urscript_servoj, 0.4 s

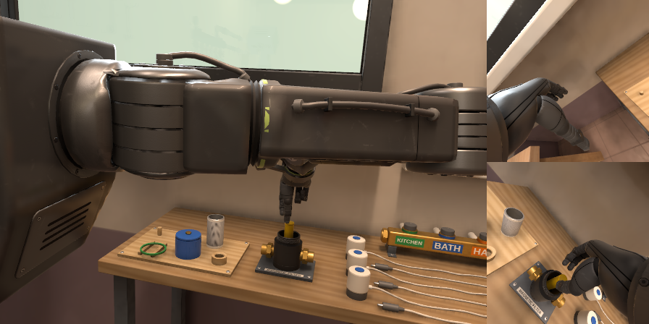R joints 93 78 -104 116 59 -50 46, 503 -327 118, 1 0 -100, 100 9 1, 28, tips 12 19 105, 20 60 105, 5 60 105, -8 35 50, -18 34 45. L joints 121 46 -112 111 75 -67 69, 544 163 259, 0 0 -100, -100 0 0, 81, tips 13 10 103, 18 -89 104, 3 -90 105, -11 -90 102, -24 -88 86. Torso joints 640. Base. Camera -262 -338 387, 97 14 -20, 15 -99 5
servoj([1.6262, 1.3570, -1.8218, 2.0304, 1.0331, -0.8767, 0.7972]) # right
rq_move(166) # right
set_thumb([0.012, 0.019, 0.105]) # right
set_index([0.020, 0.060, 0.105]) # right
set_middle([0.005, 0.060, 0.105]) # right
set_ring([-0.008, 0.035, 0.050]) # right
set_little([-0.018, 0.034, 0.045]) # right
servoj([2.1066, 0.8080, -1.9608, 1.9421, 1.3131, -1.1679, 1.2035]) # left
rq_move(0) # left
set_thumb([0.013, 0.010, 0.103]) # left
set_index([0.018, -0.089, 0.104]) # left
set_middle([0.003, -0.090, 0.105]) # left
set_ring([-0.011, -0.090, 0.102]) # left
set_little([-0.024, -0.088, 0.086]) # left
set_torso([0.640])
set_base([0.000, 0.000, 0.0000])

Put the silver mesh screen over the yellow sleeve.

servoj([1.6514, 1.0411, -1.8100, 2.0220, 0.9202, -1.0969, 1.2035]) # right
rq_move(59) # right
set_thumb([0.012, 0.002, 0.105]) # right
set_index([0.020, 0.076, 0.105]) # right
set_middle([0.005, 0.077, 0.105]) # right
set_ring([-0.008, 0.035, 0.053]) # right
set_little([-0.018, 0.034, 0.048]) # right
servoj([2.1163, 0.8059, -1.9678, 1.9407, 1.3198, -1.1645, 1.2017]) # left
set_torso([0.638])
